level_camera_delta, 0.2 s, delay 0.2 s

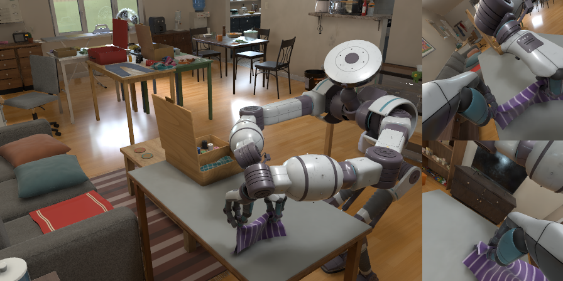R 213 828 1180, 4 100 -4, 58 -5 -81, 0, tips 22 47 154, 30 63 155, 6 59 154. L 78 780 1082, 0 100 -1, 58 0 -81, 0, tips 21 -55 150, 30 -67 153, 6 -67 153. Base. Camera 915, -1 40 92, 100 3 0

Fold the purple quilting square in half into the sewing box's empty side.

R501482501504500504501t501521492i499485494m501495497 L500500500t502491497i499507497m500502499 B500500500
